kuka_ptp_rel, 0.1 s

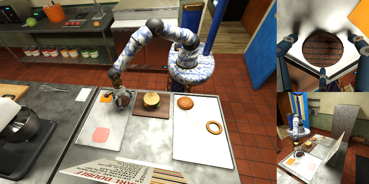R joints 50 52 -2 80 3 47 113, 407 -435 19, 2 -1 -100, -97 -22 -2, 127, tips 0 -71 147, 61 36 147, -62 36 147. Torso joints 577. Base. Camera 924 -136 755, -62 -20 -75, -19 98 -10

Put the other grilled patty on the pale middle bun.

PTP_REL {A1 -0.15, A2 0.53, A3 -0.15, A4 -0.86, A5 -0.11, A6 0.87, A7 0.15}
GRIP(126.9)
